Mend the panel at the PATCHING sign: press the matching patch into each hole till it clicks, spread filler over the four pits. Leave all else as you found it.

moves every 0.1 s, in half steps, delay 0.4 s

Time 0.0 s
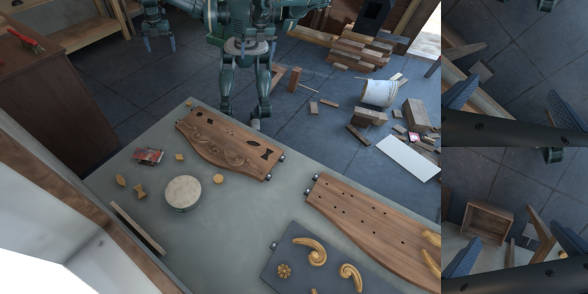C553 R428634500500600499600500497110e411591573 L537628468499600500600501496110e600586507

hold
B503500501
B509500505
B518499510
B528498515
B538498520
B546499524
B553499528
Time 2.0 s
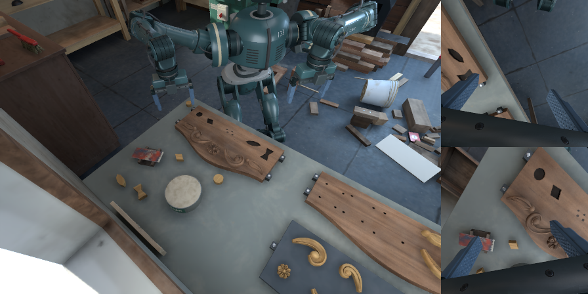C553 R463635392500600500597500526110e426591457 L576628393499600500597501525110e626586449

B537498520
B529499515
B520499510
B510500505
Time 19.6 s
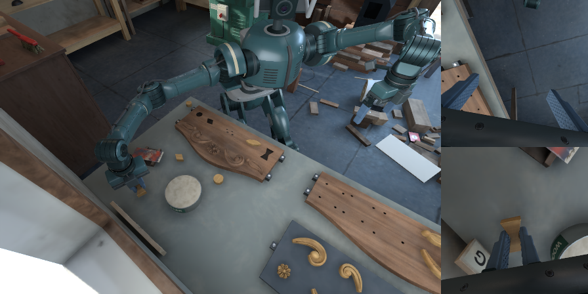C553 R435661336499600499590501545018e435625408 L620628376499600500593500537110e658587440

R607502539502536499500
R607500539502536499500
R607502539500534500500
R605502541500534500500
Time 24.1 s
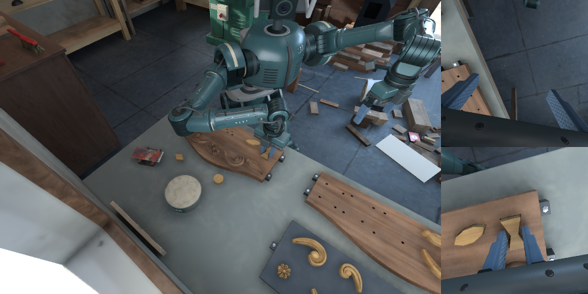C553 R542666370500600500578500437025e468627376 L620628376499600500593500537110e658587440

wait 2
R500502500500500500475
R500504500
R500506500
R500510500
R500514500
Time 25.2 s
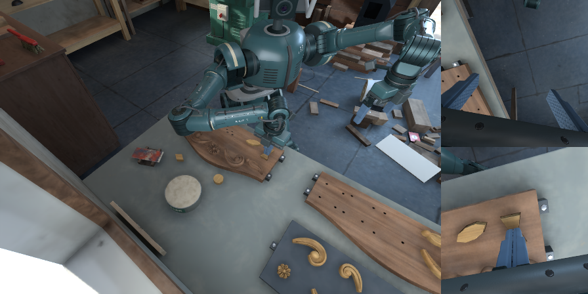C553 R542666370500600500578500438000e468628376 L620628376499600500593500537110e658587440

hold
R497518500
R497506500
R498502501
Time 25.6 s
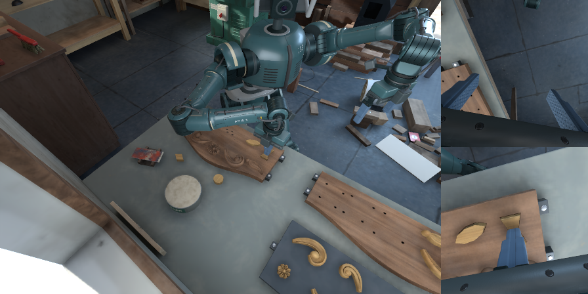C553 R542666370501600499578499438000e468628376 L620628376499600500593501537110e658587440

hold
hold
hold
R500472500
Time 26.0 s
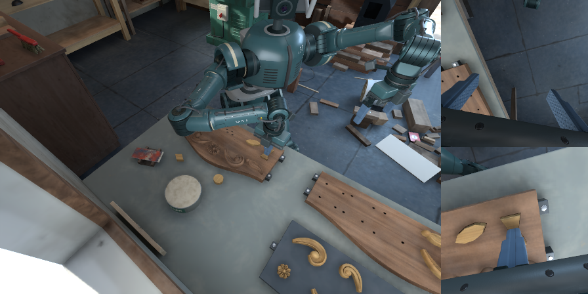C553 R542666370501600500578500438000e468628376 L620628376499600500593500537110e658587440

R500444500e506462498 Le500500500
R500430500e503444500
R499438498e504446502
R500462500
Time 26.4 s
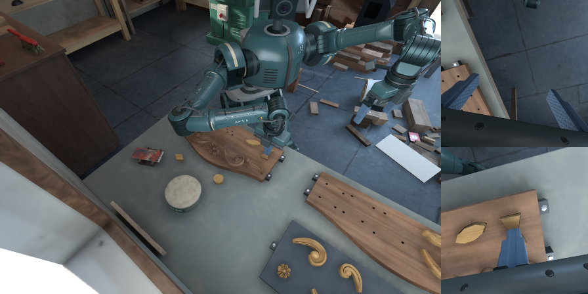C553 R541665370500600500578500438000e469627376 L620628376499600500593500537110e658587440

R500486500
hold
hold
B500500499
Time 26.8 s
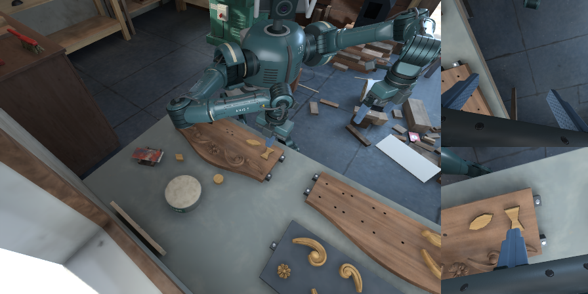C553 R541653370500600500578500438000e469617376 L620628376499600500593500536110e658587440

B500503493
B501508482
B503513468
B506518454
B507523443
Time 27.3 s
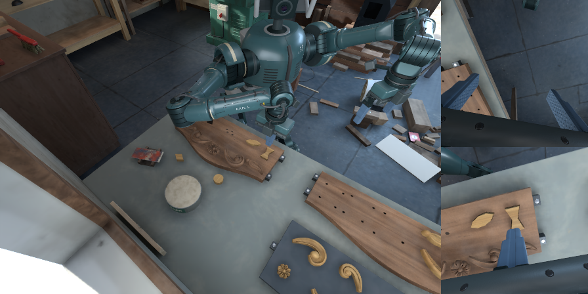C553 R541652370500600500578500437000e469618376 L619628375500600500593500536110e658587439

B508527434
B509529428
B510530424
B510531423
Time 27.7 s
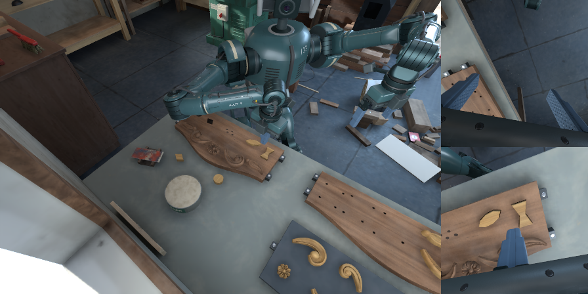C553 R535653373500600500569500428000e464618388 L613628368500600500597500524110e659587427

B510530423
B509529427
B508526434
B507523442
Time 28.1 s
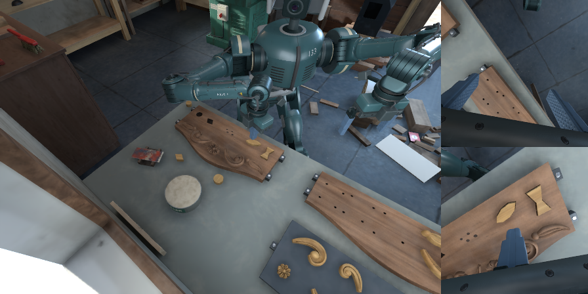C553 R526653379500600500552500415000e460618410 L601628358500600500600500503110e659587405

B506519453
B504514464
B502508478
hold
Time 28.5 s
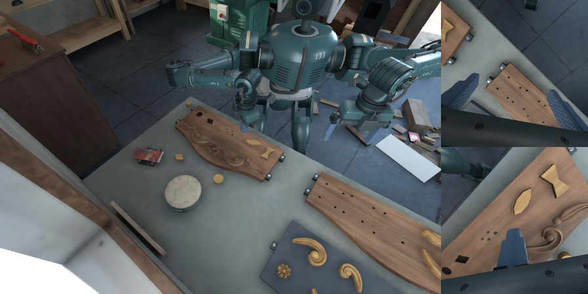C553 R519652387500600500534500406000e460618430 L589628351500600500599500483110e654587386

hold
hold
hold
R496500498500500500540
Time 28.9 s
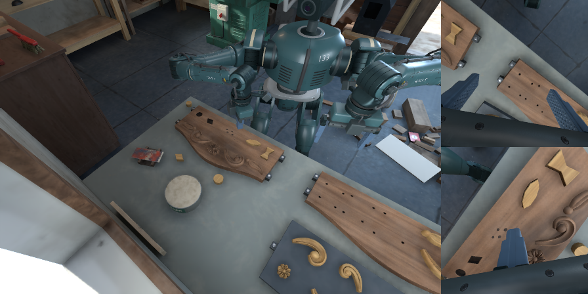C553 R516652390500600500527500404000e461618437 L583628349500600500597500475110e651587379

R472504490500504500540
R442508479500510500540
R415512471500514500537
R400512463500516500500
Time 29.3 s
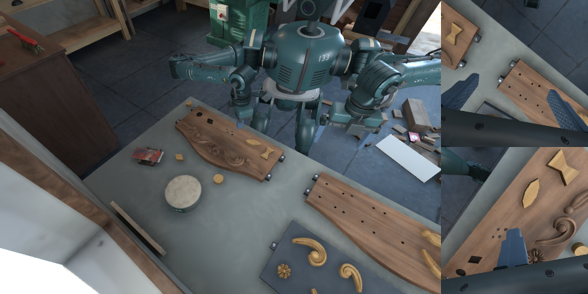C553 R516652390500600500527500404001e461618437 L584628349500600500597500476110e652587379

R395512462500516500500
R393514461500518500500
R393514461500518503500
R393514461500518503500
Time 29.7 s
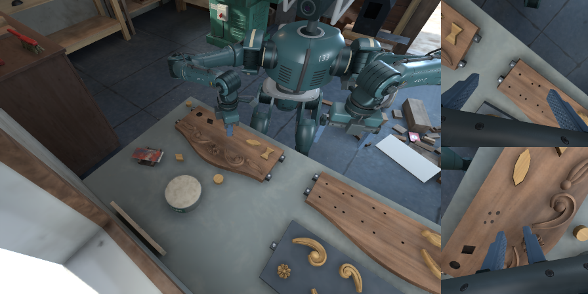C553 R500654384501600500519500402037e458620443 L584628349500600500597500476110e652587379

R393514461498516501500e502496496
R395514462498516501500
R413512468498514501500
R436512476500510503500
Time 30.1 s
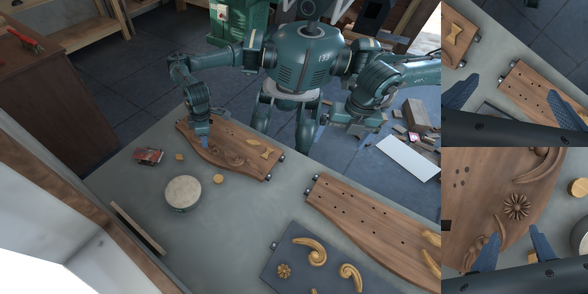C553 R478657376500600500506500400047e457622445 L584628349500600500597501476110e652587379

R466506485500506503500
R489502494
hold
hold
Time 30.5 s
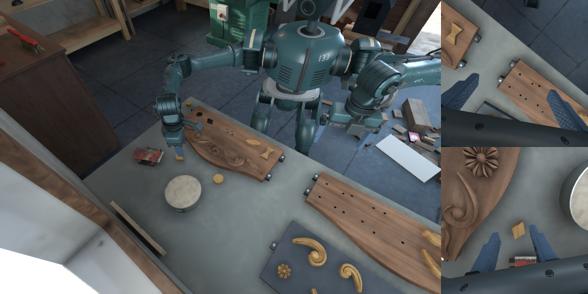C553 R458660369500600500495500400047e458621442 L584628349500600500597500476110e652587379

R498508501
R498518504
R498532507500498500500
R498542507
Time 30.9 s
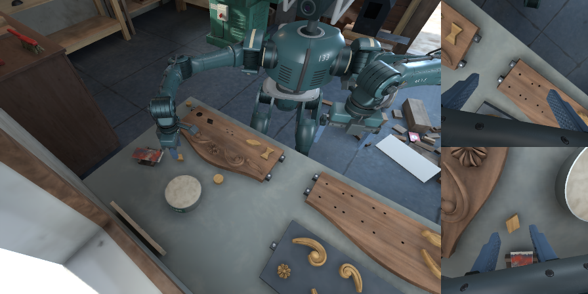C553 R458660368500600500495500400047e458621441 L584628349500600500597500476110e652587379

R498540504
R498532501
R500526500
R500524500
